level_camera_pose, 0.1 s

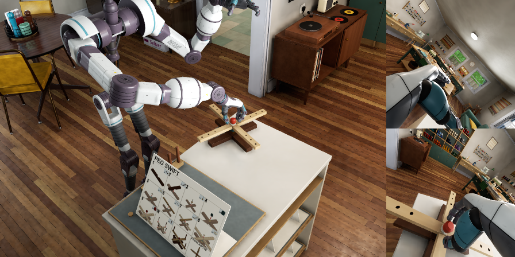R 143 1211 1529, 1 100 -3, 92 1 40, 43, tips 21 26 153, 33 90 155, 9 90 155. L 219 767 1870, 2 12 -99, -100 2 -2, 119, tips 21 14 152, 30 -130 154, 6 -130 154. Base. Camera 1329, -4 64 77, 100 6 0
R536803632501600497592501540043t500500500i500500500m500500500 L555692717502512401400502498119t500500500i500500500m500500500 B500500500

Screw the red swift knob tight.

R536803632500600499581500559043i500501500m500501500
